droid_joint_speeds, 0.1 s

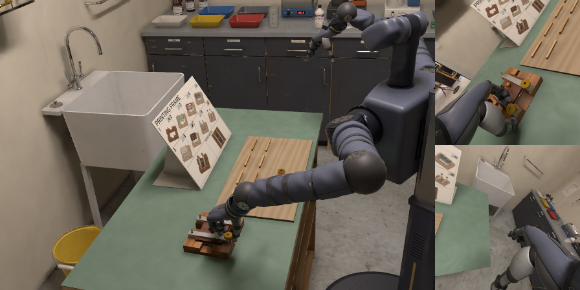R joints 96 53 -62 107 -106 97 -132, 537 -247 293, 0 0 -100, 100 0 0, 96, tips 15 -12 123, 21 106 124, 4 106 125, -13 107 122, -28 104 102. L joints 67 137 -94 119 114 -30 -29, 224 568 59, 0 0 -100, -100 -6 0, 33, tips 15 -22 124, 24 -70 125, 7 -71 125, -10 -41 66, -22 -39 60. Torso joints 656. Base. Camera -607 1228 966, 68 -54 -50, -65 -75 -8

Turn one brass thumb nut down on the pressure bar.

[0.03, -0.02, 0.01, -0.03, 0.01, 0.02, -0.01, 0.00, 0.000, 0.000, 0.000, 0.000, 0.000, 0.000, 0.000, 0.000, 0.000, 0.000, 0.000, 0.000, 0.000, 0.000, 0.000, -1.09, 0.05, 0.32, 0.24, -0.75, 0.86, 1.67, 0.65, 0.000, 0.000, 0.000, 0.000, 0.000, 0.000, 0.000, 0.000, 0.000, 0.000, 0.000, 0.000, 0.000, 0.000, 0.000, -0.013, 0.000, 0.000, 0.00]
